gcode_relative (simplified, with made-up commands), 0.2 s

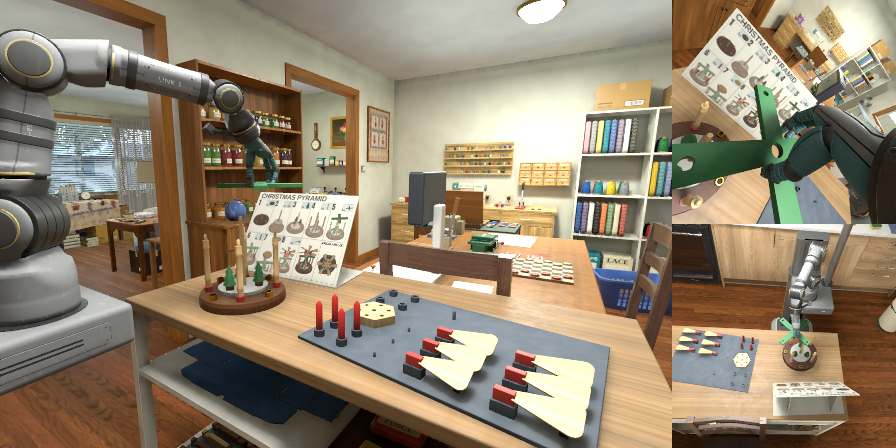R 490 -136 1158, 0 0 -100, 100 -3 0, 49, tips 12 9 105, 20 71 106, 5 71 106. Base. Camera -148 -752 1190, 84 52 -16, 53 -85 0

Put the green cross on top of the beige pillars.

G91 G1 X0.0 Y0.0 Z0.0 A0.0 B0.0 C0.0 S33.8
M100 (base) -1.0 41.9 0.0
